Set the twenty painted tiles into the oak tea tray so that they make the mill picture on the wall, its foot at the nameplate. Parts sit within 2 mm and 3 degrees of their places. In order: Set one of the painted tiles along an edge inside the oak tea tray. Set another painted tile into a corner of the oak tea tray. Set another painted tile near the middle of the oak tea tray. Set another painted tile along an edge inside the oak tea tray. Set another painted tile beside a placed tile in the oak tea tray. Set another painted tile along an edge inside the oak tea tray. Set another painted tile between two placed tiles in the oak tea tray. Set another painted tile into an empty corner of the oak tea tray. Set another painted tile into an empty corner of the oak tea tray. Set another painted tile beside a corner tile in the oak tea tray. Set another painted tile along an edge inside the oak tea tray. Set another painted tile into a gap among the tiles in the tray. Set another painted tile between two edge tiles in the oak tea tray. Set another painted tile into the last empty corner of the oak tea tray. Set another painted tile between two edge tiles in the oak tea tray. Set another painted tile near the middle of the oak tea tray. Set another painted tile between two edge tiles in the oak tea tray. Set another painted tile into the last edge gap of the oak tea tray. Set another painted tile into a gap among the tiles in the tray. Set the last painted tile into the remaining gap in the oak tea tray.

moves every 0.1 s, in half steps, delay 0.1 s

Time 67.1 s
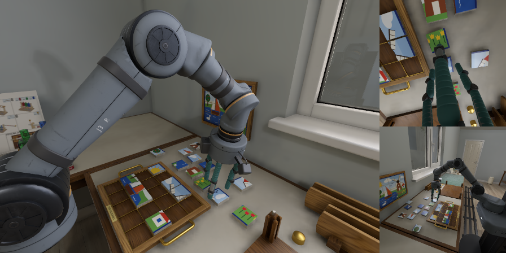C521 R519598369488598517544489589070e483496331

R500508500
hold
hold
R498480501
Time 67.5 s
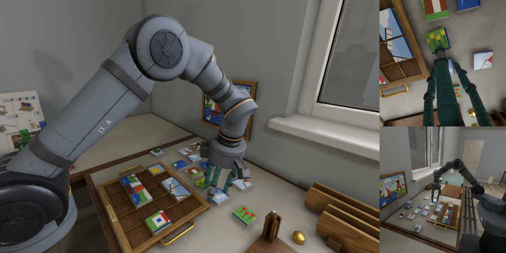C521 R519601369488598517544489589062e484497331

R498462501500502500500
R495458499500512500500
R492466498501524502500
R485476495502538503500
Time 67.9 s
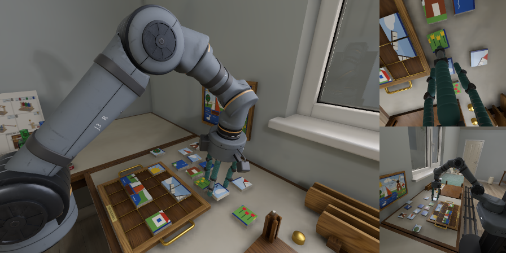C521 R518594369489598518547489588061e481494330

R479482492504554502500e468470470
R477488488504566502500
R473494486505574501500
R473498486505576501500
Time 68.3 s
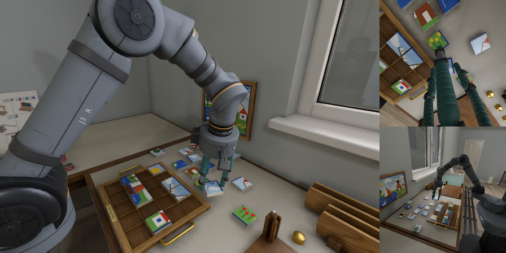C521 R514590367496597523577488563061e474487324

R471500482503576501500
R472500480503574501500
R472502480503574498500
R475502482502562499500
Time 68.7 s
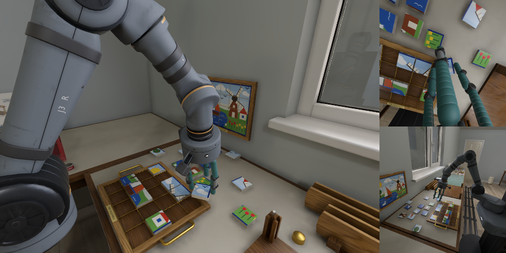C521 R509590364509596526597486518061e463480321

R480504486502546499500
R487506489500538500500
R488506491500534500500
R488506491500528500500
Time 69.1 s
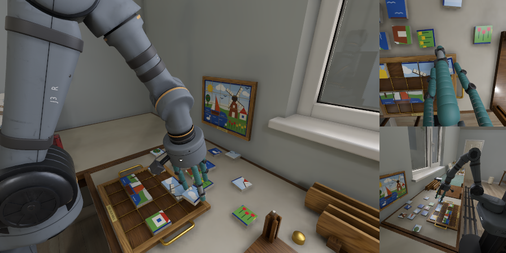C521 R504591360521595522595485473061e455476323

R491508493499518498500
R495508496
Re496500516
hold
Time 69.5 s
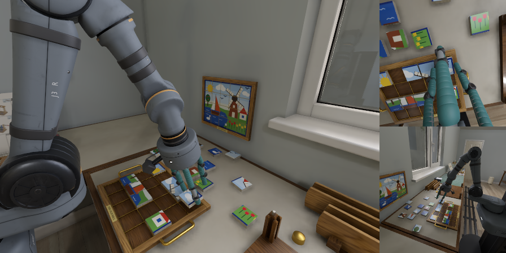C521 R502592359525595519590484459061e452476328

hold
hold
R500510500
R498518501500498500500
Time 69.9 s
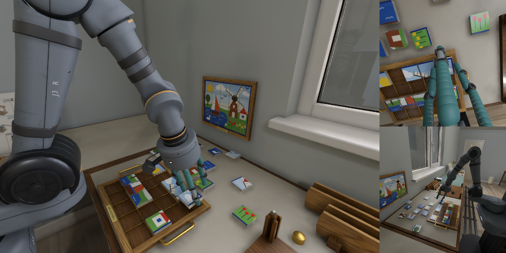C521 R502593359525595518590484460061e451475329

R500518500
R499514498
R496508498
R496502498500500500510
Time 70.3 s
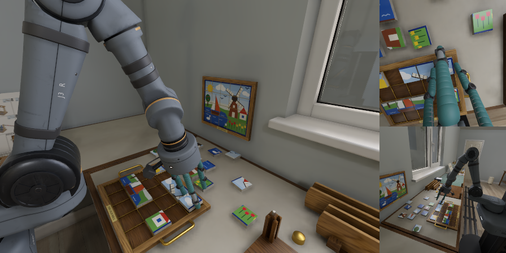C521 R502596359525595519590484460061e455477330

R497498499500500500509
hold
R500500500
hold
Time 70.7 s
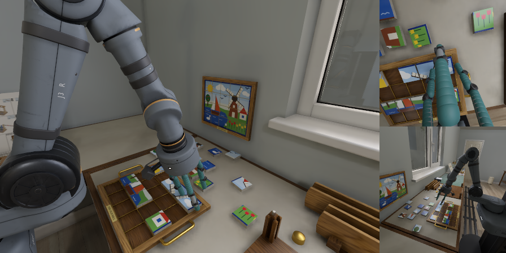C521 R501596359525595519590484460070e455477329

hold
hold
R500494500e490498506
R496488500e479496508
R477486504e465492507
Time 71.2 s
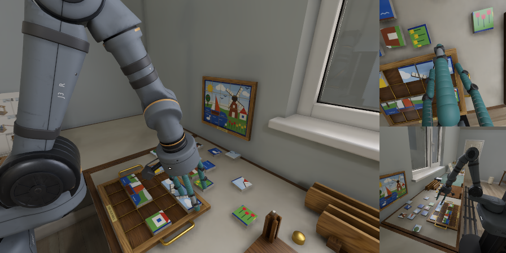C521 R501596359525595519590484460070e454476330

R460488507e454490513
R463494508e455494529
R472500507e461500540
R476506503e467504534
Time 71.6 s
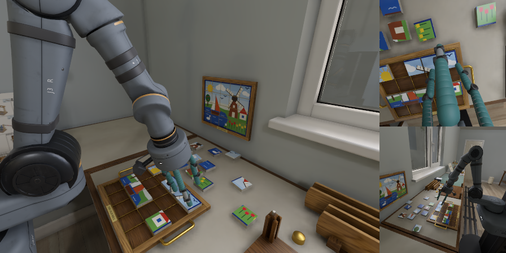C521 R495593360525595519590484460070e446475333

R477506500e476502521
R478506499e483502515
R488512500e498502513
R497518499e511506510
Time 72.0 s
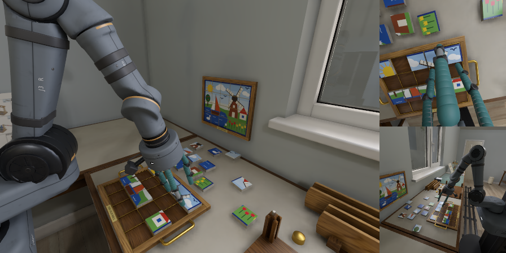C521 R490594361525595519591484461070e440475338

R502514499e510506508
R504506502e504504507
R506502506e504502507
R509500507e504502507
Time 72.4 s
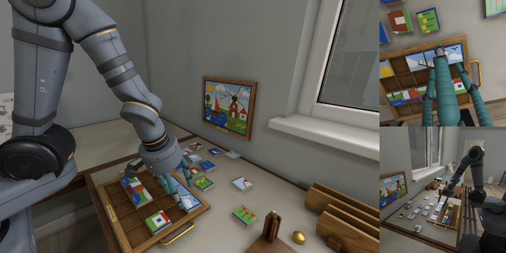C521 R490596361525595519591484461070e441476340

R508500505e501502506
R504500502e500502504
Re498502501
hold
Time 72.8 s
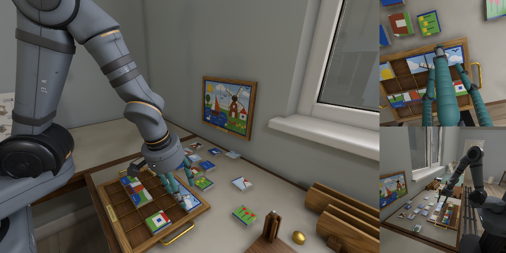C521 R491597362524595518591484460070e442477341

R495496496
R489494493
R491496493
hold
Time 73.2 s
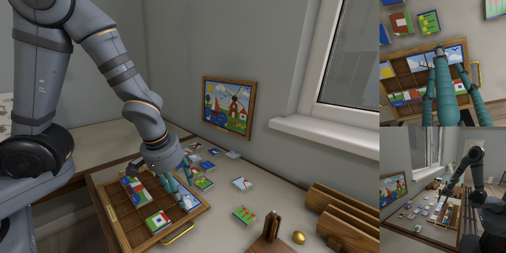C521 R490596361525595519591484461070e440476340

hold
R501488502
R501478502500498500500
R503478505500488500500e482498501
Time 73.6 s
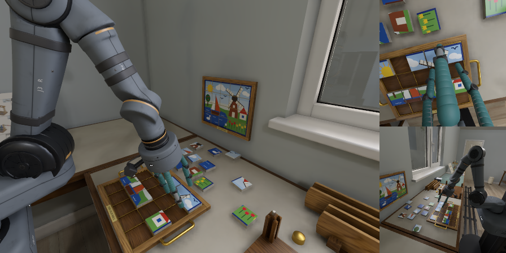C521 R490595361525595519590484460070e439476340

R510482513499476503500
R518486527499458503500
R526492536497444502500
R532496542497430502500
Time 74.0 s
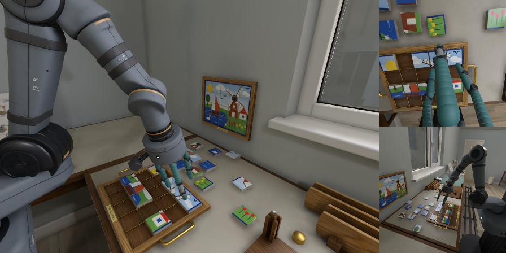C521 R492591364520596522596485477070e439476340

R531498544497422502500
R531498544498420501500
R531500544497418499500
R530504543497420499500
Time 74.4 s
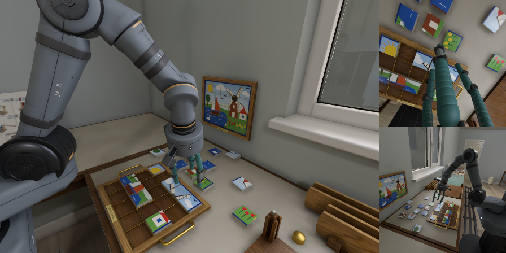C521 R498590373504597525594487533070e452480342

R530508538497422499500
R528512532498428497500
R525516527498436497500
R518516522499454498500
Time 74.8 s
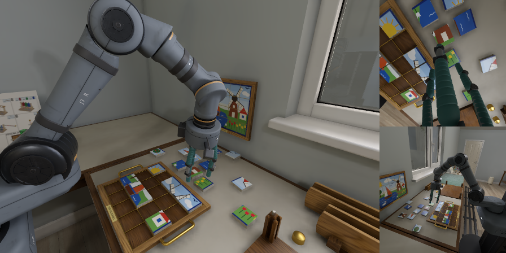C521 R505592381491598520559489580070e466488348

R514518515499470498500
R507516508501484497500
R501512502
R500506500
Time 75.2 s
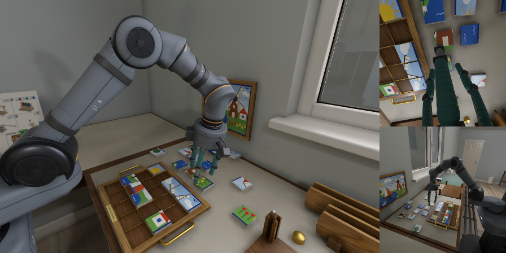C521 R508596384487598516536490593070e471494351

hold
hold
hold
R499512498
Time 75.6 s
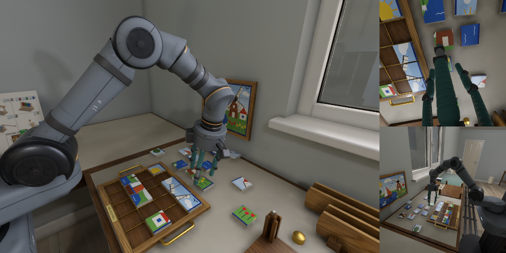C521 R508596384487598516536489593070e471494351

R501524497
R501526497
R502518499500500500487
hold
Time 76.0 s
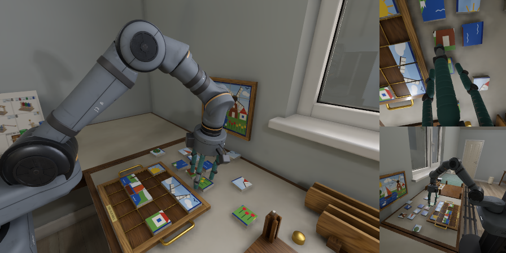C521 R508601384487598516536490593070e473495352

R500502500
hold
hold
hold
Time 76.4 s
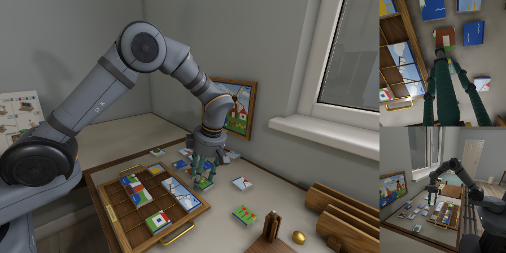C521 R508601384487598516536489593061e473495352

R498500501500500500495
hold
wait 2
R500480500
R499460498500502500500
